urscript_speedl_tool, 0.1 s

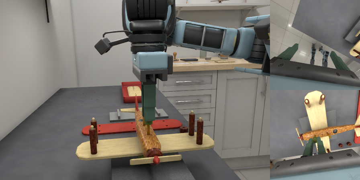R 23 142 407, 0 100 0, -13 0 99, 15. L 219 86 177, 0 100 0, -37 0 93, 110. Base. Camera 288, -1 22 97, 100 3 0

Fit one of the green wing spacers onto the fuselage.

speedl(in_tool([0.000, 0.000, 0.041, 0.00, 0.00, 0.00]), a=5) # right
rq_move(233) # right
speedl(in_tool([0.000, 0.000, 0.000, 0.00, 0.00, 0.00]), a=5) # left
rq_move(0) # left
set_base([0.000, 0.000, 0.00])
